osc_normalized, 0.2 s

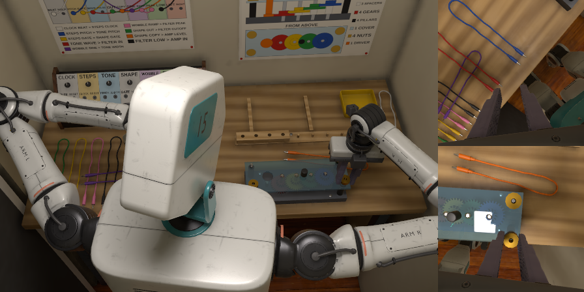R 367 -359 101, 0 0 -100, 8 -100 0, 25. L 280 139 148, 0 0 -100, -56 -83 0, 36. Base. Camera -299 -128 1178, 56 10 -82, 13 -99 -3

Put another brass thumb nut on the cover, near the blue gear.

[0.004, 0.001, -0.026, 0.000, 0.000, 0.000, 1.00, 0.000, 0.000, 0.000, 0.000, 0.000, 0.000, 0.44, 0.000, 0.000, 0.000]
